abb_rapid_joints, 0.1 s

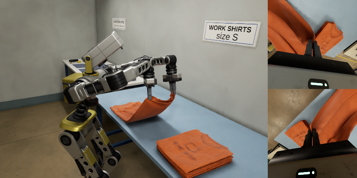R joints 114 13 -90 87 -76 101 -127, 434 -21 279, 12 -12 -98, -35 92 -16, 5. L joints 106 26 -87 70 100 -89 -68, 562 115 278, 18 -17 -97, 89 -38 24, 5. Torso joints 374. Base. Camera 628 -1088 724, -25 91 -34, 96 27 2
T_ROB_R: MoveAbsJ [114.0,12.6,-90.5,87.1,-75.5,100.9,-127.0], vmax, fine, tool0;
T_ROB_R: g_MoveTo 4.7;
T_ROB_L: MoveAbsJ [106.5,26.2,-87.5,70.1,100.2,-89.5,-68.4], vmax, fine, tool0;
T_ROB_L: g_MoveTo 5.0;
Set_torso [373.8];
Set_base [0.0,0.0,0.0];

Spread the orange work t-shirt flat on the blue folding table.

T_ROB_R: MoveAbsJ [115.6,12.4,-90.3,85.3,-74.1,101.8,-129.9], vmax, fine, tool0;
T_ROB_R: g_MoveTo 2.2;
T_ROB_L: MoveAbsJ [107.6,25.0,-86.8,67.8,100.6,-91.1,-70.3], vmax, fine, tool0;
T_ROB_L: g_MoveTo 6.8;
